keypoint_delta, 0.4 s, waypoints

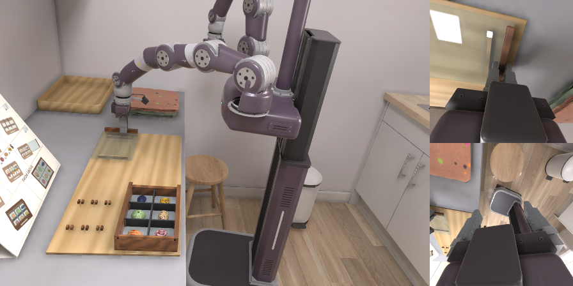R 32 413 1527, 0 100 0, 88 0 48, 94. L -314 648 1242, 0 100 1, -9 -1 100, 15. Base. Camera 1488, 6 47 88, 99 -12 0

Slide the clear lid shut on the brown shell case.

R500500500 L500494499502500485499500516 B500500500
